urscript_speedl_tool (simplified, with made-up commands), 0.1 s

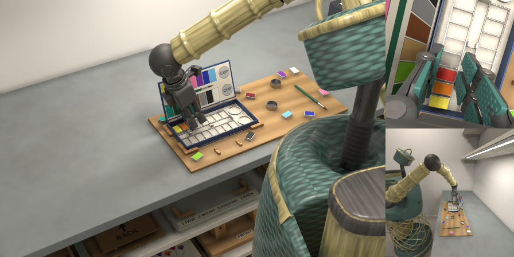R -4 1019 1271, 30 94 18, 49 1 -87, 29. Camera 1827, 0 64 77, 100 1 0

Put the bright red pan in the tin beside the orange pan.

speedl(in_tool([0.003, -0.001, -0.004, 0.00, 0.00, 0.00]), a=5)
rq_move(155)
